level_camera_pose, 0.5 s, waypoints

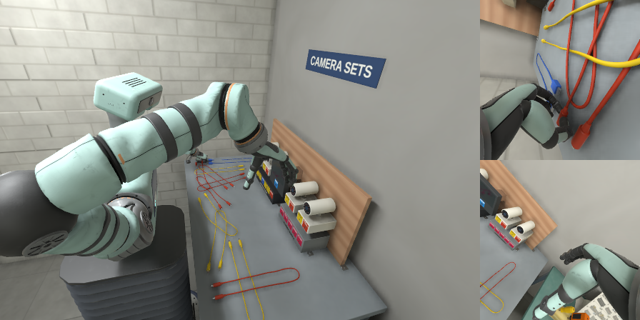R 76 280 407, 0 100 0, 97 0 26, 81, tips 13 -10 103, 18 89 104, 3 90 105. L -224 776 1345, -12 87 47, -97 0 -24, 2, tips 15 -27 90, 17 -48 92, 6 -37 57. Base. Camera 779, 2 48 87, 100 -5 0
R519570352500600500597500526081t500500500i500500500m500500500 L444694586488587547403500476002t500500500i500500500m500500500 B500500500

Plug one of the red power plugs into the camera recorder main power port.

L444688586488587547403500476013t500506500i498492499m500500502
